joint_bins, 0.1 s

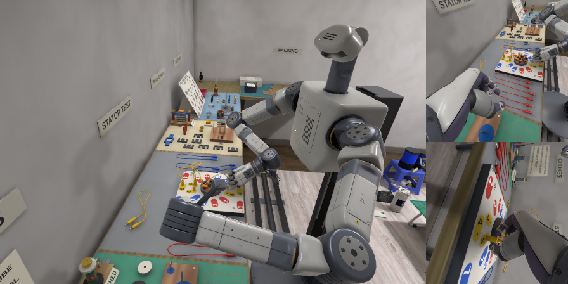R joints 50 30 -109 131 -20 -101 37, 380 -84 49, 58 -49 -65, 64 77 0, 9, tips 14 31 124, 15 65 126, 7 43 67, -10 40 59, -22 40 54. L joints 58 53 -43 76 112 -93 -30, 527 294 228, -43 -25 -87, -50 86 0, 8, tips 15 -30 125, 15 -63 125, 6 -43 74, -10 -40 66, -22 -39 60. Torso joints 718. Base. Camera 550 777 744, -9 -87 -48, -100 9 3

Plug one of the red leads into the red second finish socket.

127 126 128 129 128 125 127 22 128 129 129 128 128 128 128 128 130 128 127 128 128 128 128 128 128 128 128 128 128 128 22 128 128 128 128 128 128 128 128 128 128 128 128 128 128 128 128 128 128 128
